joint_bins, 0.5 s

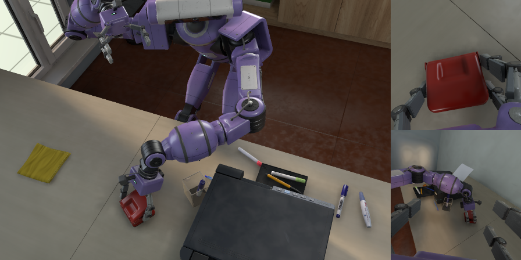R joints 50 89 50 141 -73 60 24, 448 -117 380, 61 74 -27, 78 -62 4, 128. L joints 124 55 -78 76 -95 65 18, 816 41 27, 35 -22 -91, -53 -85 0, 104. Torso joints 204. Camera 1275 546 1211, -55 -30 -78, -40 91 -7

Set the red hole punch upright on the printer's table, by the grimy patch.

128 128 128 128 128 128 128 255 127 128 128 128 129 128 127 252 128
